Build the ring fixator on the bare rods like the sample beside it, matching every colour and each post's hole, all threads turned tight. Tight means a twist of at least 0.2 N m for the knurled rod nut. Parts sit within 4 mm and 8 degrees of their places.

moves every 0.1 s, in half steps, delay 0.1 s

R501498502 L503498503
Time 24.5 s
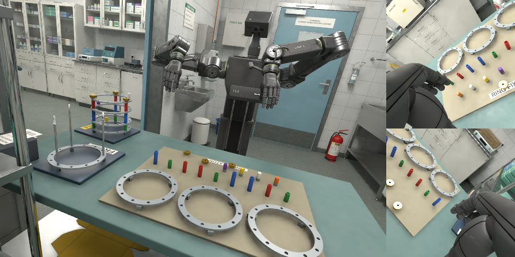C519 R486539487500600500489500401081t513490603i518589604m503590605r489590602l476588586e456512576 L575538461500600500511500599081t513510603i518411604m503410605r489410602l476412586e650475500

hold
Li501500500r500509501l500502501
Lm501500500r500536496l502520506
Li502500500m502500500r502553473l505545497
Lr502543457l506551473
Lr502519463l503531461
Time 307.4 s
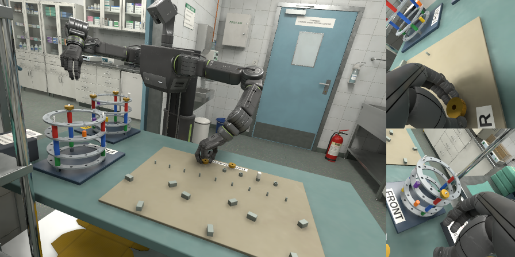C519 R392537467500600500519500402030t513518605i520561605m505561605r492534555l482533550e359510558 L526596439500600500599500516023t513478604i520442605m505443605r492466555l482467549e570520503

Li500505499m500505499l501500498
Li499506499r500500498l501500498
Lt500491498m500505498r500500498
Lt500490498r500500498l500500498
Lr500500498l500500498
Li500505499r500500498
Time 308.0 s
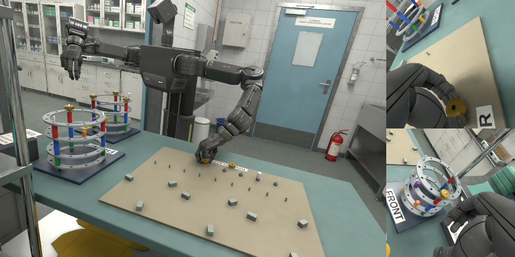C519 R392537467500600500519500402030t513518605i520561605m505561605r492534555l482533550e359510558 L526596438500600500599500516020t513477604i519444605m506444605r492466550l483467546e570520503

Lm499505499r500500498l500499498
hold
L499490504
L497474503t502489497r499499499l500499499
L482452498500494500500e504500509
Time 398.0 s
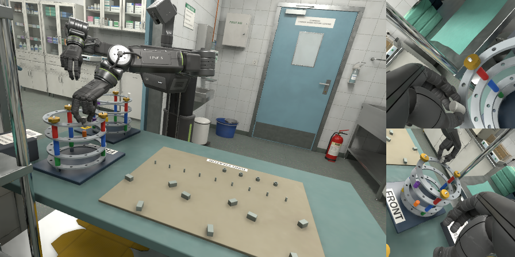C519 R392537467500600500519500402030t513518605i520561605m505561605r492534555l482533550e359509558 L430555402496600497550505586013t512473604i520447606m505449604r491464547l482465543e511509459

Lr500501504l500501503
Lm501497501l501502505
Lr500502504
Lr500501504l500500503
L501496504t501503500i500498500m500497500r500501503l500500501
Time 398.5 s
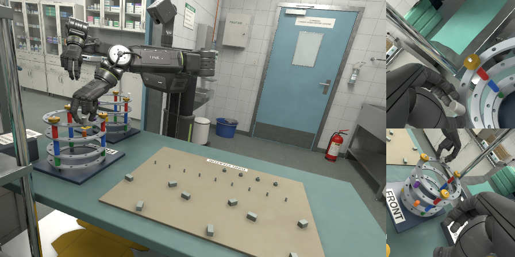C519 R392537467500600500519500402030t513518605i520561605m505561605r492534555l482533550e359509558 L430555402495600497550505586022t512478604i520443606m506443605r491466553l482467548e511509459

L508484500t501508500i500492500m500492500l500500501
L517468496t500511500i500489500m500489500r500500501
L532438487500500498500l501500501
L546412480501500496500
L556392478503500495500
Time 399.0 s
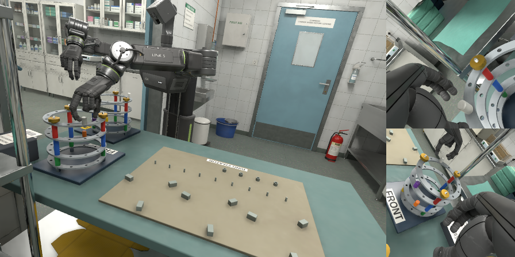C519 R392537467500600500519500402030t513518605i520561605m505561605r492534555l482533550e359509558 L434550400496600497550505586043t512488604i520433606m506432605r491466555l482467549e514507460

L560388479504500493500e508460508
L550404487506500493500e499462506
L535428492
L519456498
L508478500500500498500
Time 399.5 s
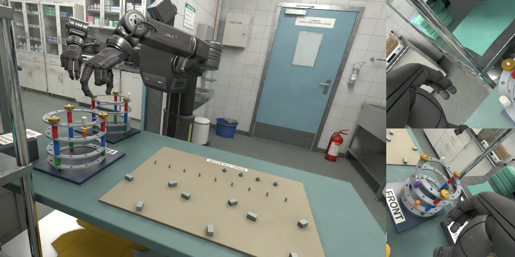C519 R392537467500600500519500402030t513518605i520561605m505561605r492534555l482533550e359509558 L443532396499600500550501586045t512489604i520432606m506432605r491466555l482467550e515501461

hold
hold
hold
L501498504
hold
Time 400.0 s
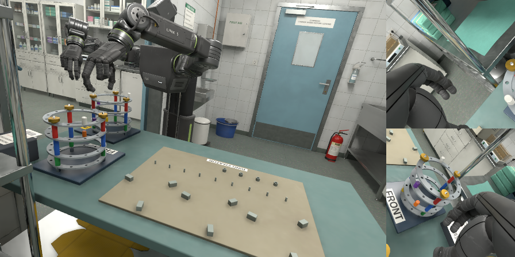C519 R392537467500600500519500402030t513518605i520561605m505561605r492534555l482533550e359509558 L444530396500600500550500586045t512489604i520432606m506432605r491466555l482467550e515500461

hold
hold
hold
hold
hold
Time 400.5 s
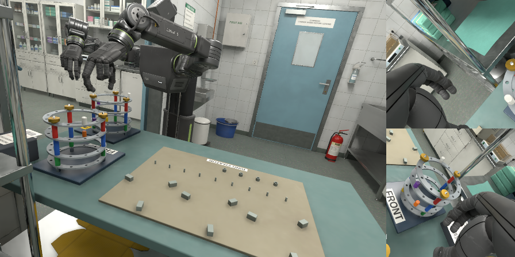C519 R392537467500600500519500402030t513518605i520561605m505561605r492534555l482533550e359509558 L444530396500600500550500586045t512489604i520432606m506432605r491466555l482467550e515500461

done
